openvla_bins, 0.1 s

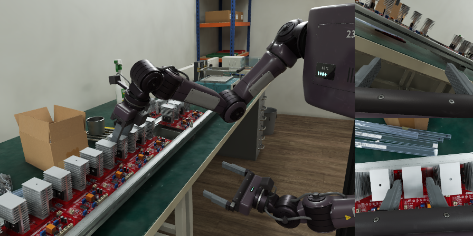R -167 55 806, -42 78 46, 41 -29 86, 41. L 118 182 822, -83 -30 46, 55 -57 61, 110. Camera 428, -4 -95 -31

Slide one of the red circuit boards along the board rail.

128 130 129 128 128 128 94 128 128 128 128 128 128 255
